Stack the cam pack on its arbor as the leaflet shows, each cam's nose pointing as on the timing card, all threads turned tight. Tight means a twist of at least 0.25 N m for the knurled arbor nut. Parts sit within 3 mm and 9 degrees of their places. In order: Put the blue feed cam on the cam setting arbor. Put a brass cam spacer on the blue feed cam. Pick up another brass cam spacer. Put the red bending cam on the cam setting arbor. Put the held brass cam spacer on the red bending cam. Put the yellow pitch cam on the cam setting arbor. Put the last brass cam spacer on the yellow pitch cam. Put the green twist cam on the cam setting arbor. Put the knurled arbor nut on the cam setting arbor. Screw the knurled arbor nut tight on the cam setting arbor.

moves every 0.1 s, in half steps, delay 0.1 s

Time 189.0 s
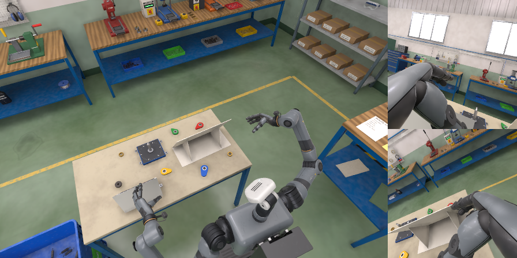C551 R582756466417552481493524597096t517487622i529606624m506607625r482607621e669794414 L437768365512546588585541467096t517513622i529394624m506393625r482393621e484827270

hold
R500496500 L500498500
R500490500e500490500 L500490500e500490500
R500480500e500480500 L500480500e500480500
R500472500e501472498 L500472500e502470501
R500464500e500464500 L500464500e502462501
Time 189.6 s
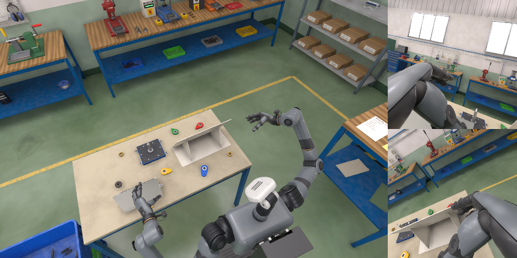C551 R582753466417552481493524597096t517487622i529606624m506607625r482607621e669792414 L437765365512546588585541467096t517513622i529394624m506393625r482393621e484825270

R500454500e500456500 L500454500e498456499
R501446498e499450502 L500448500e492452500
R501450498e499452502 L501450498e494454500
R500458500e500458500 L501456498e498458499
R500460500e500460500 L500460500e500460500
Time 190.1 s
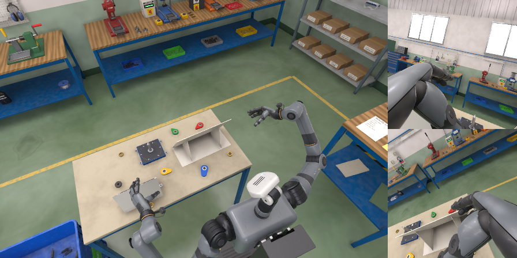C551 R582740465417552481493524597096t517487622i529606624m506607625r482607621e668779415 L437752365512546588585541467096t517513622i529394624m506393625r482393621e483813270

R500460500e500460500 L500458500e500458500
R500458500e500458500 L500458500e500458500
R500460500e500460500 L500460500e502460501
R500458500e500458500 L500460500e500458500
R500460500e500460500 L500460500e500460500
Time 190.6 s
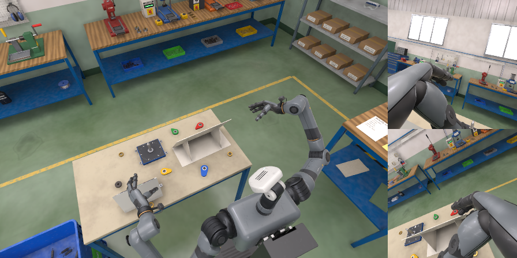C551 R582729465417552481493524597096t517487622i529606624m506607625r482607621e668768415 L437741365512546588585541467096t517513622i529394624m506393625r482393621e483801270

R500462500e500462500 L500462500e502462501
R500460500e500460500 L500460500e500460500
R500460500e500460500 L502460501e500460500
R500460500e500460500 L500458500e500460500
R500458500e500458500 L500458500e500458500
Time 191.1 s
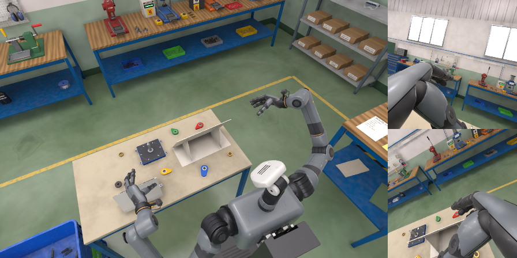C551 R581717466417552481493524597096t517487622i529606624m506607625r482607621e668755415 L437729365512546588585541467096t517513622i529394624m506393625r482393621e483788270

R500458500e500458500 L500458500e500458500
R500460500e500460500 L500460500e502460501
R500460500e500460500 L500458500e502458501
R500456500e500456500 L500456500e500456500
R500456500e500456500 L500456500e500458500
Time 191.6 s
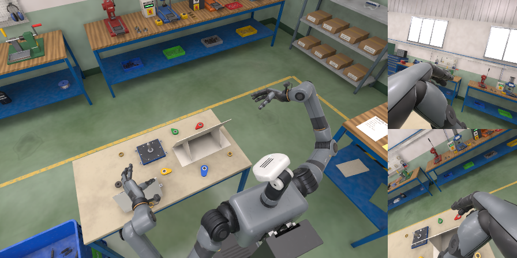C551 R581706466417552481493524597096t517487622i529606624m506607625r482607621e668746415 L437719365512546588585541467096t517513622i529394624m506393625r482393621e483779270

R500458500e500458500 L500458500e502458501
R500460500e501460498 L500462500e504460499
R500466500e503464497 L500468500e508464500
R501474498e503472497 L501474498e508472500
R501484498e501484498 L501484498e504482499
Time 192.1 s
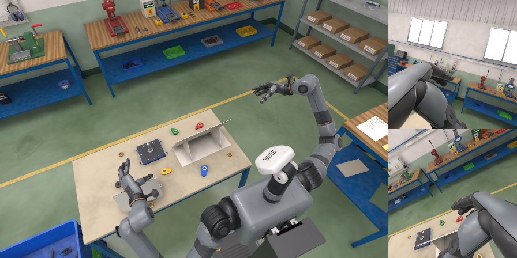C551 R581695465417552481493524597096t517487622i529606624m506607625r482607621e669733414 L437708365512546588585541467096t517513622i529394624m506393625r482393621e484766270

L500494500
hold
R499498502
hold
hold
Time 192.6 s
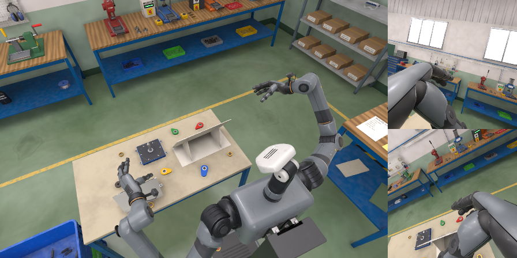C551 R581695466417552481493524597096t517487622i529606624m506607625r482607621e669733414 L437707365512546588585541467096t517513622i529394624m506393625r482393621e484766270

hold
Lm500508500r500502501
Lm500530495r502525501
Lm500553475r505554485
Li500501500m500553454r505560459
Lm500532457r503541447
Lm500511474
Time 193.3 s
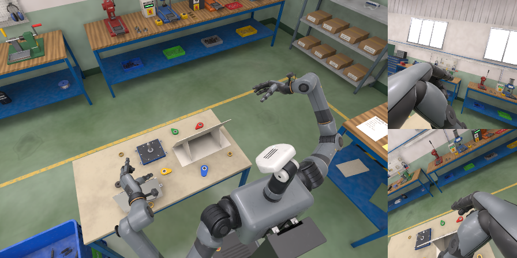C551 R581695466417552481493524597096t517487622i529606624m506607625r482607621e669733414 L437707365512546588585541467076t517513622i529394624m506445602r486445607e484766270

Lm500502491
Lr500500494
hold
L501498502501500498500
L507496506506502493500
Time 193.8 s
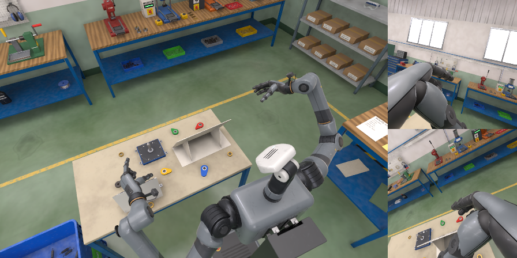C551 R581695466417552481493524597096t517487622i529606624m506607625r482607621e669733414 L437707365512546588585541467070t517513622i529395624m506456575r487460567e484766270

L511494512510506486500e501502502
L515492519515508479500e500500500
L520490525521510473500e500500500
L523486528526512464500e501504502
L525482528528514456500e501504502
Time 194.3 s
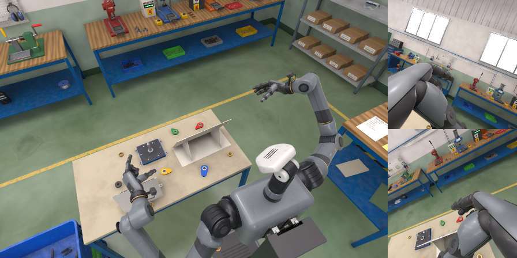C551 R581695466417552481493524597096t517487622i529606624m506607625r482607621e669733414 L441705369523533592589531467070t517513622i529395624m506456575r487460567e484766270

L526480531533516447500e503504503
L526480531535518440500e503506503
L525480528536520429500e503506505
L519478527537524419500e503506505
L510482524539526412500e503506505
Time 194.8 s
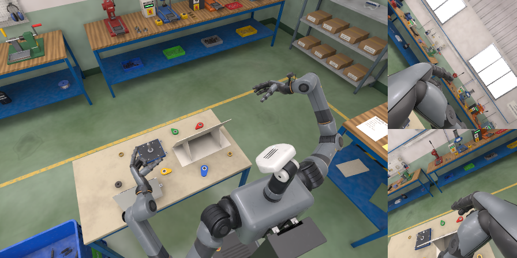C551 R581695466417552481493524597096t517487622i529606624m506607625r482607621e669733414 L448698377543486589590495456070t517513622i529395624m506456575r487460567e485767271

L499488523540526403500e505508506
L489496522538528394500e505508506
L481508521536530388500
L472526523534530381500
L465544525532530374500
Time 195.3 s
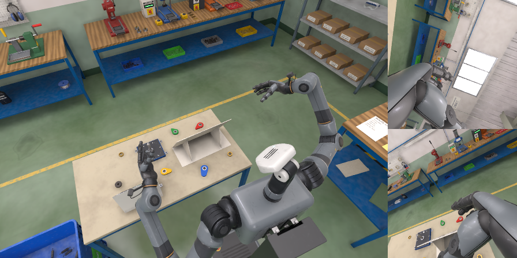C551 R581695466417552481493524597096t517487622i529606624m506607625r482607621e669733414 L446694383518424563544449426070t517513622i529395624m506456575r487460567e486769273

L462566530531528369500
L465588533530526367500
L474606538529526362500
L486622540525522361500e504504501
L501632540523518363500e501500498
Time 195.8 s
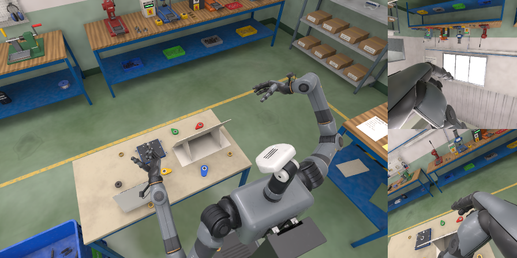C551 R581695466417552481493524597096t517487622i529606624m506607625r482607621e669733414 L434718392428447545458482411070t517513622i529395624m506456575r487460567e489772274

L514632538522514365500e499500502
L526624537523508367500e498502508
L540616535520504372500e493502508
L548606533518500378500e491502510
L555596531514496383500e490504512
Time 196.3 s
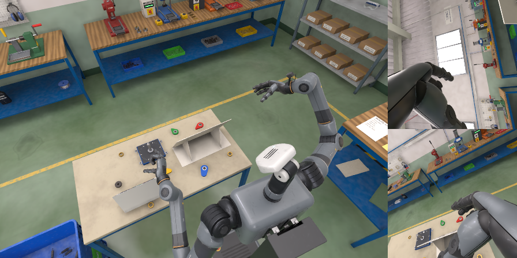C551 R581695466417552481493524597096t517487622i529606624m506607625r482607621e669732414 L438752402420531550468549419070t517513622i529395624m506456575r487460567e489773276

L563588527511494388500e490504514
L568580523506492395500e490502512
L570572517502488404500e490502512
L569566513497486411500e490502512
L568560510495484419500e491502510
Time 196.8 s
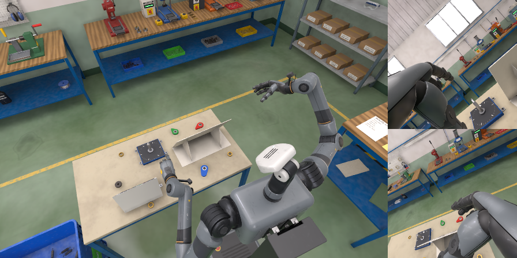C551 R581695466417552481493524597096t517487622i529606624m506607625r482607621e669732414 L458778409479582553534557425070t517513622i529395624m506456575r487460567e487775279

L567552508493484427500e493502510
L562546502490484434500e493502510
L557538498488486444500e493502508
L549532498487488452500e493502508
L542526498489490461500e496502507
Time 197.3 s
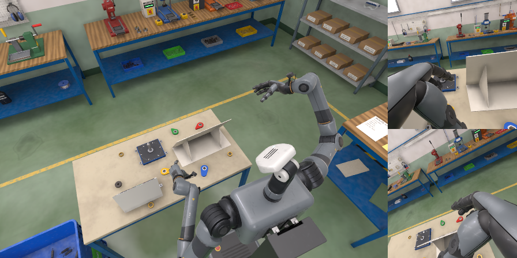C551 R581695466417552481493524597096t517487622i529606624m506607625r482607621e669733414 L477792411528583548570516431070t517513622i529395624m506456575r487460567e486776282

L535522496490490470500e496500505
L526516495492492477500e497500503
L518510497494496484500e497500503
L509504498496498493500e498500501
hold
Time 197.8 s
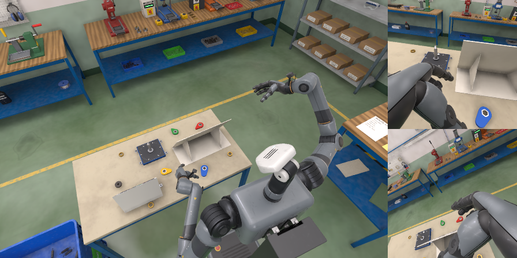C551 R582695466417552481493524597096t517487622i529606624m506607625r482607621e669733414 L486797410546577544577490436070t517513622i529395624m506456575r487460567e485776283

L500500500
hold
hold
L504508522498492499500t500496501i499509501
L507520546497484497500t500491502i499514502
L510534566493474496500t500489501i499516501
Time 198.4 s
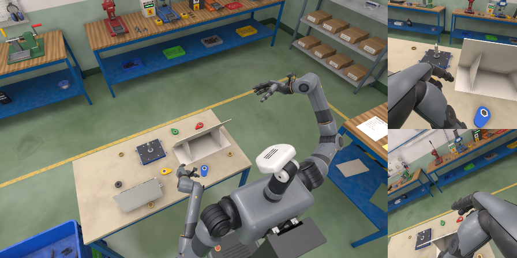C551 R581694465417552481493524597096t517487622i529606624m506607625r482607621e669733414 L487798413546577545579488440066t517511622i528400624m506456575r487460567e486778286

L514544573490468497500t500488500i499511500
L518554566488466498500t500488500i500504500
L524564551485466500500t500496500i500503500
L532570533484466504500t500487501i499514500m500500498r500500498e549524559
L540572518486466504500t500497500i500502500m500500499r500500501e551518547
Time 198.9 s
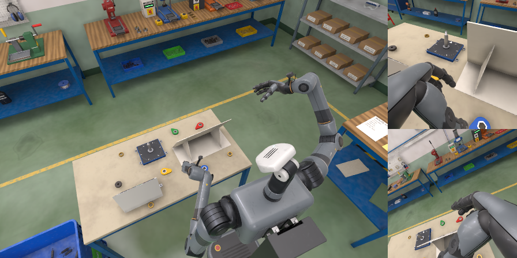C551 R582695466417552481493524597096t517487622i529606624m506607625r482607621e669732414 L492813430534581548593481467044t517496624i527414625m506456575r487460567e496789307

L553568512490464505500t500488500i499509500m500500498r500500499e553514539
L566560511494464507500t500503500i501493500m500500501r500500501e533508541
L564560511502466509500e508502542
L553562512505470512500e497498543
L537554509505476510500e499498539
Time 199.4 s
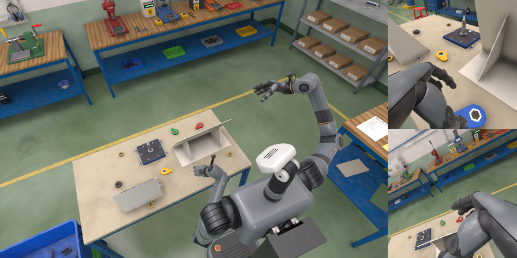C551 R582695466417552481493524597096t517487622i529606624m506607625r482607621e669732414 L508833434510585552599487502040t517492624i527415625m506456575r487460566e506792322

L522542504506484508500e504498528
L510524501503492505500
hold
hold
hold
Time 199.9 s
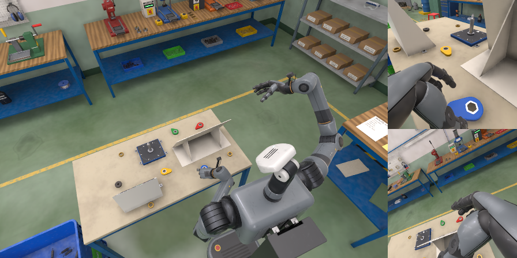C551 R582695466417552481493524597096t517487622i529606624m506607625r482607621e669732414 L510838435502584554599492509041t517493624i527414625m506456575r487460567e507792326

hold
R500500500
L500508508
L499524525501500498500
L498536533
L496540534
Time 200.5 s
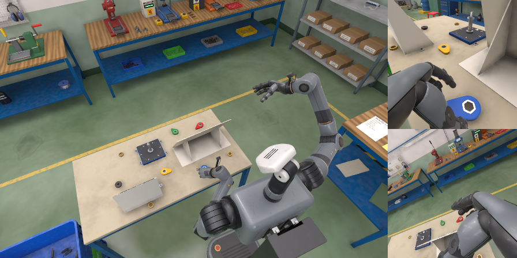C551 R582695465417552481493524597096t517487622i529606624m506607625r482607621e669733414 L510842438503584555599491509041t517493624i527414625m506456575r487460567e507792328

L496538526500502500500
L500532515
L501528504
L500526500
L501522498
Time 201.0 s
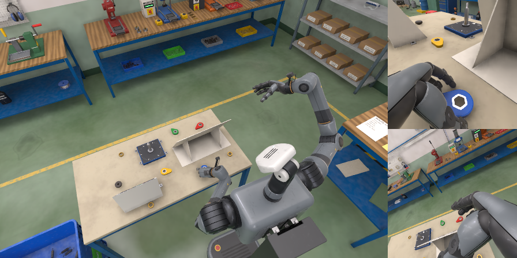C551 R582695466417552481493524597096t517487622i529606624m506607625r482607621e669733414 L510851443503584554599491509041t517493624i527414625m506456575r487460567e509791335

hold
Li500501500
hold
Li500502500
L499514498t500501499i500502500
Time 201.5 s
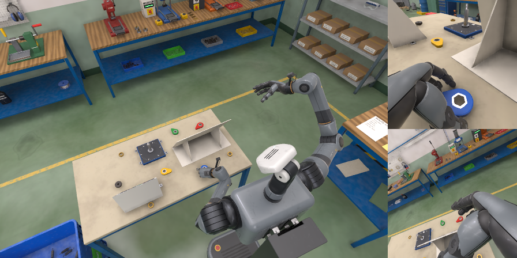C551 R582695465417552481493524597096t517487622i529606624m506607625r482607621e669733414 L510851443502583555599492508042t517493624i527414625m506456575r487460566e509791335

L499510498t500496500i499507500m500500499r500500499
L499508498t500491500i499512500m500500497r500500497
Lt499500500i500501500m500500501r500500501
Lt500503500m500500501r500500501
Li500497500r500500502
Li500497501
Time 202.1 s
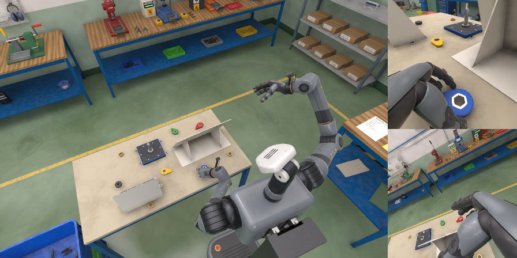C551 R582695465417552481493524597096t517487622i529606624m506607625r482607621e669733414 L510851443502583555599492508039t517492624i527416625m506456575r487460566e509791335

Lt500497500i500505501
hold
Li500504500
Lt500498500i500504500
Lt500498500i500504500
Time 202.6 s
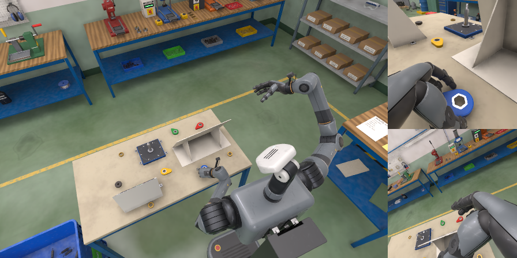C551 R582695465417552481493524597096t517487622i529606624m506607625r482607621e669733414 L510851443502583555599492508036t517489624i527417625m506456575r487460567e509791335

Lt500498500i500504500
Lt500497500
hold
Lt500502500
hold
Lt500499500i500502500
Lt500492499i499508499m500500499r500500498
Lt501484498i499515498m500500497r500500497
Lt501480497i498520497
Lm500500497r500500497
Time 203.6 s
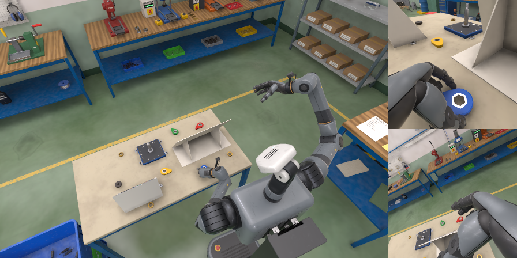C551 R582695465417552481493524597096t517487622i529606624m506607625r482607621e669733414 L510851443502583555599492508030t517486623i527420625m506456574r487460565e509791335

Lt501481497i498520496m500500497r500500497
Lt501481497m500500497
Li498521496m500500497r500500497
Lm500500497
hold
Lm500500497r500499497
L501504498
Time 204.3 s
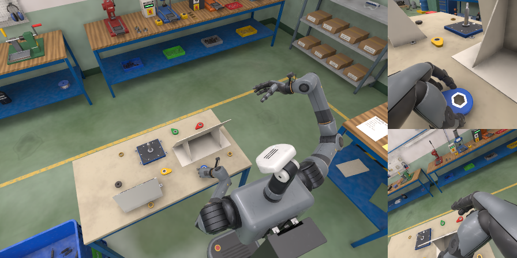C551 R582695465417552481493524597096t517487622i529606624m506607625r482607621e669733414 L510851443503583555599491509029t517484623i526421625m506456567r487460560e509791335

L501496498
L501484498t502480497m500499498r500499499
L500472500e491500495
L500460500e489500495
L501450498e492500493
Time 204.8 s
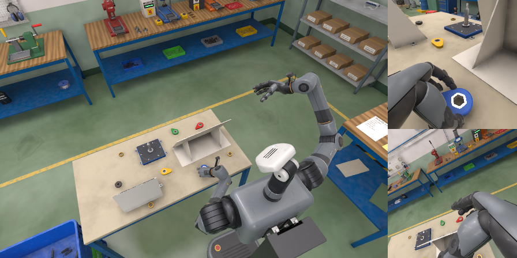C551 R582695466417552481493524597096t517487622i529606624m506607625r482607621e669733414 L510849443503584554599491509029t514484623i526422625m506455564r487458557e508791334

L501448498
L500454500t505480497r500499499
L500468500
hold
hold
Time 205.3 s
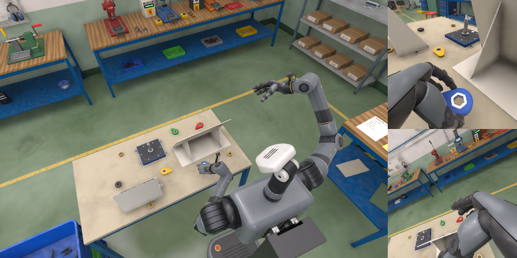C551 R582695466417552481493524597096t517487622i529606624m506607625r482607621e669733414 L510837442503584554599491509029t515484623i526422625m506455564r486457556e507791333

hold
hold
L498496501
L489488503502502501500t505480496
L473472506502504499500e468494501
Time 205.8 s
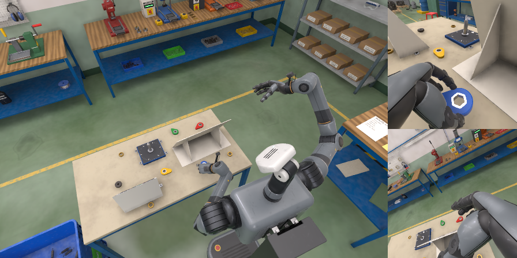C551 R582695466417552481493524597096t517487622i529606624m506607625r482607621e669733414 L509836443503584555599491508029t515484623i526422625m506455564r486457556e507791333

L457454510504506499500e445490502
L447434515504512499500e430482502
L443414516504518499500e419474499
L447392515507522498500e409464498
L460378509509526498500e401454495
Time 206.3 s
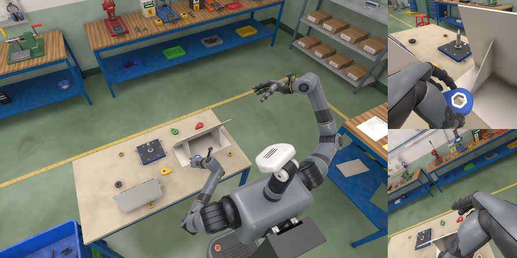C551 R581695466417552481493524597096t517487622i529606624m506607625r482607621e669733414 L496816447512581558599489495029t516484623i526422625m506455564r486457556e487785333

L475368499509532498500e402446491
L493368489507536498500e410440487
L510376480507538498500e419436484
L523390471505536497500e430436481
L529408467505534497500e444442479
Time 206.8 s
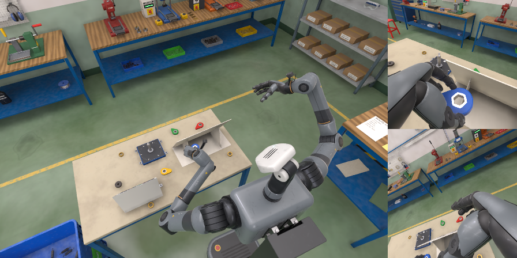C551 R581695466417552481493524597096t517487622i529606624m506607625r482607621e669733414 L495786444530576557593489465029t516484623i526422625m506455564r486457556e467772330

L528428469505528497500e456452480
L523450473503520497500e471466485
L513472483501512498500e484480489
L506490493e495490496
hold
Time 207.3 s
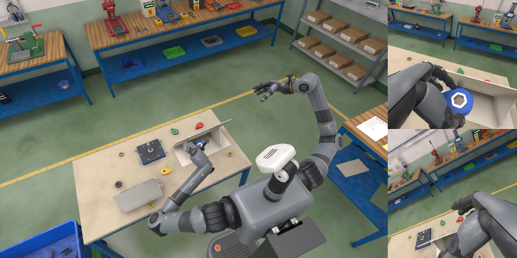C551 R582695466417552481493524597096t517487622i529606624m506607625r482607621e669733414 L501772438542574552585489448029t516484623i526422625m506455564r486457556e457761325

Lt505480496
hold
hold
B500500505
B500500514
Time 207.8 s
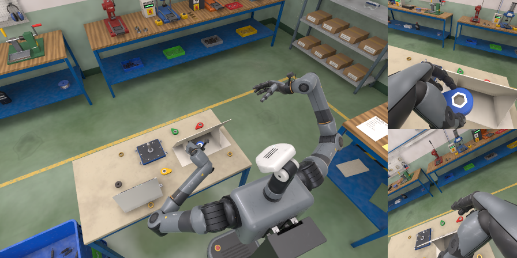C551 R581695466417552481493524597096t517487622i529606624m506607625r482607621e669733414 L501772438542574552585489448029t517484623i526422625m506455564r486457556e457761325

B500500525
R496500499 L496498499 B500500535
B500500544
L497498497 B500500552
R497498497 B500500558
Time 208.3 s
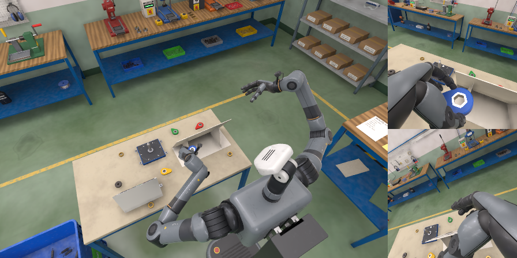C551 R564695466419552471481524595096t517487622i529606624m506607625r482607621e659733423 L488772428535574557590489458029t517484623i526422625m506455564r486457556e457761313

B500500564
L499498498 B500500570
B500500576
B500500579
B500500581
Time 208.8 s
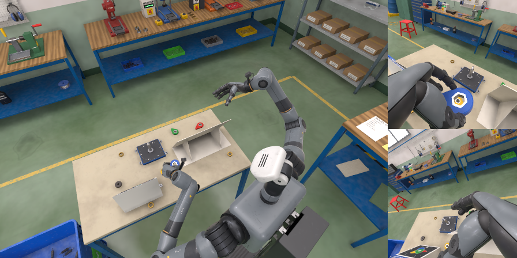C551 R528695458430552451458524587096t517487622i529606624m506607625r482607621e632732440 L464772402520574564598489483029t517484623i526422625m506455564r486457556e463761284

L501496496 B500500582
R501498498 B500500582
B500500580
B500500576
R502500499 B500500572
